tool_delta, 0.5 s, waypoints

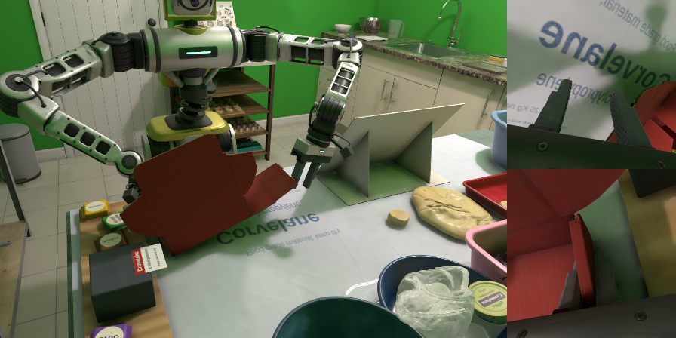R -190 582 682, 47 78 -42, -87 32 -37, 9. L 144 497 831, -28 95 -14, -76 -31 -57, 44. Base. Camera 606, 2 48 88, 100 -3 0

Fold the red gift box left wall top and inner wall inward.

R499490500482501487495 L494531511491515516501 B500500500
